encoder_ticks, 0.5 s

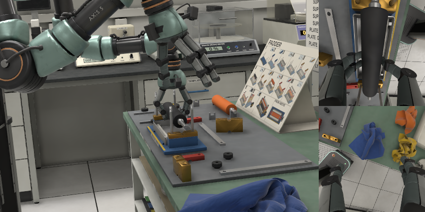R joints 11 18 121 23 -111 57, 490 -280 1135, 31 7 -95, 67 -72 17, 126, tips 0 -75 146, 12 74 147, -12 74 147. L joints -5 10 99 11 -94 21, 392 290 915, 0 0 -100, -95 -32 1, 35, tips 0 26 145, 12 -26 146, -12 -26 146. Torso joints 923. Base. Camera 586 -1336 1332, -14 96 -23, 99 13 -5
2171,2254,3420,2315,783,2701,126,0,-75,146,12,74,147,-12,74,147,1991,2165,3180,2168,975,2283,35,0,26,145,12,-26,146,-12,-26,146,923,0,0,2048

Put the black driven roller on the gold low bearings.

2170,2256,3421,2317,784,2703,126,0,-75,146,12,74,147,-12,74,147,1992,2154,3123,2155,1031,2271,20,0,4,137,12,-8,141,-12,-8,141,924,0,0,2048
